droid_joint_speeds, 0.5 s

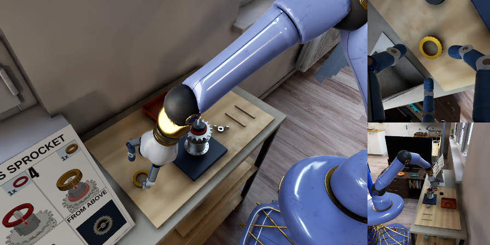R joints 11 37 47 104 -48 36 -121, 552 232 80, 32 16 -93, -94 -3 -33, 69, tips 0 -45 147, 36 21 147, -36 21 147. Torso joints 405. Camera 311 477 635, 32 -58 -75, -86 -51 2

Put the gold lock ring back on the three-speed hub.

[-0.01, 0.04, 0.01, -0.04, 0.00, 0.05, -0.06, 0.58, 0.000, 0.004, 0.000, 0.000, 0.000, 0.000, 0.000, 0.000, 0.000, 0.000]
